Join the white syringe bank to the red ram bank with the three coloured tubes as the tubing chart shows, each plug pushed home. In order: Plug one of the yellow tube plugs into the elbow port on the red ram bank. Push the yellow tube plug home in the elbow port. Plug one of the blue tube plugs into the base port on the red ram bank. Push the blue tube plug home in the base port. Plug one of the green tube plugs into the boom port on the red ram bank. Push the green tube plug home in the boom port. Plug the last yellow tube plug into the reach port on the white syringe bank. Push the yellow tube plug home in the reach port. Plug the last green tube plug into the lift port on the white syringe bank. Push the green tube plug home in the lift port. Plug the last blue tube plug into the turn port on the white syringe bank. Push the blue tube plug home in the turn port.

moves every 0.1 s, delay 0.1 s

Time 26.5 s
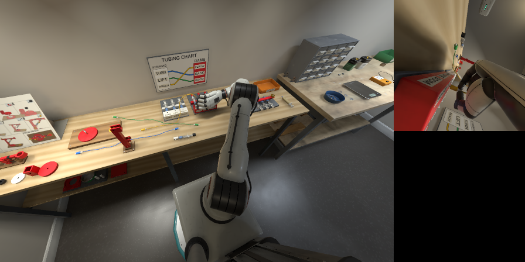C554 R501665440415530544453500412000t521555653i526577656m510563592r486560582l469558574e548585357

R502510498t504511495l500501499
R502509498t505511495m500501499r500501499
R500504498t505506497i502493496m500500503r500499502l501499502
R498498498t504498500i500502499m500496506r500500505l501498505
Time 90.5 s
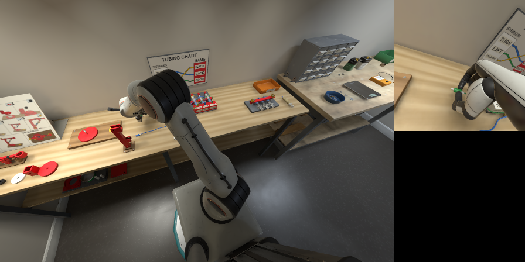C554 R407670408487599509502492600000t525551654i526579656m509564589r486560580l469559572e485551315

R501460499506492484500t501511495i502489494
R502460500506492484500t501512494i502488493
R505461501505493484500t501512495
R513465503505493484500t502513494i503487493
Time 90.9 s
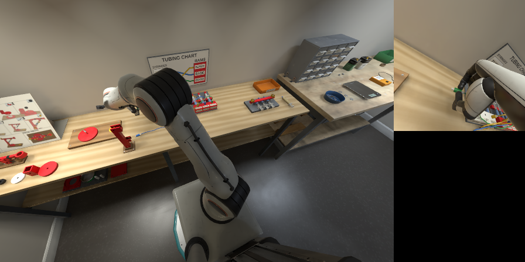C554 R409653409509598517487484598000t525551653i526579656m509564589r486561579l469559572e486548310

R521471504506492485500
R529479506506492485500
R534488507506493485500t501512495i501488494
R536494508506493484500t501513494i501487493
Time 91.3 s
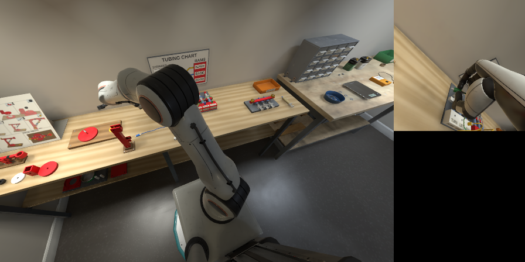C554 R421642413530591529470480593000t525552654i527579656m509564589r486561579l469559572e491543307

R536496508506493484500
R536497508505493485500t501512495i502489494
R537497508506493485500t501510496i502490495
R537498508506493485500t501511495i502489494
